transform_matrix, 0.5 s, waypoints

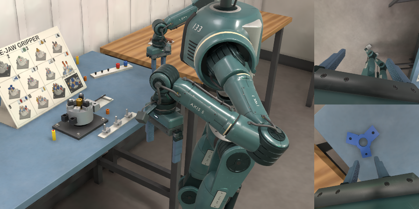R 230 -492 52, 0 0 -100, 79 61 0, 40. L 232 420 238, -1 -1 -100, 58 -82 0, 110. Base. Camera 273 1456 945, -2 -87 -48, -100 1 3
right matrix: -0.608 0.794 0.000 0.230 0.794 0.608 -0.001 -0.492 -0.001 0.000 -1.000 0.052; gripper: 0.040
left matrix: 0.817 0.577 -0.011 0.232 0.577 -0.817 -0.005 0.420 -0.012 -0.002 -1.000 0.238; gripper: 0.110
base: 0.000 0.000 0.000

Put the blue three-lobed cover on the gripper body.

right matrix: -0.614 0.790 0.001 0.228 0.790 0.614 -0.001 -0.488 -0.001 0.000 -1.000 0.013
